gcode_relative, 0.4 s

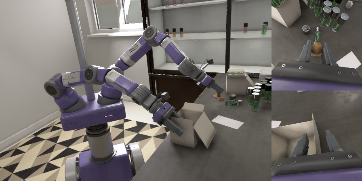R 611 361 832, 58 58 -57, 71 -71 0, 50. L 368 671 855, 10 74 -66, 99 -14 -1, 30. Camera 1349 64 1331, -92 16 -37, 21 97 -12

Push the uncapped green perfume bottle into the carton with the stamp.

T1 G91 G1 X-0.2 Y0.7 Z-0.9 A0.0 B0.0 C0.0 S9.7
T2 G91 G1 X1.0 Y0.6 Z0.0 A0.0 B0.0 C0.0 S20.5
